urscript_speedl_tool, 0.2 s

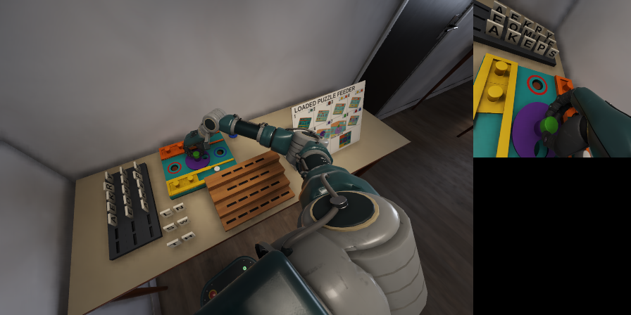R -180 616 456, 1 100 0, -100 1 9, 22, tips 15 31 123, 24 67 125, 6 68 125, -10 40 63, -21 39 57. Base. Head -35 54. Camera 694, 0 82 58, 100 0 0

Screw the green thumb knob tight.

speedl(in_tool([0.000, 0.001, 0.002, 0.01, -0.01, 1.79]), a=5)
rq_move(237)
set_thumb([-0.001, 0.008, -0.002])
set_index([0.000, -0.006, -0.003])
set_middle([0.002, -0.011, -0.006])
set_ring([0.000, -0.001, -0.010])
set_little([0.004, 0.000, -0.006])
set_base([0.000, 0.000, 0.00])
set_head([0.00, 0.00])
